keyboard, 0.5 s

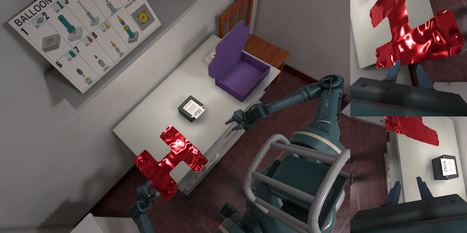R 82 1149 475, -64 77 4, -65 -56 52, 42. L -373 1186 168, 2 81 58, 20 57 -80, 43. Base. Camera 1247, -18 88 43, 98 20 0

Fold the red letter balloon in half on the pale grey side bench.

R> d40 w19 i4 e1 j8 z4 L> a19 f32 s22 i28 e11 j11 z7
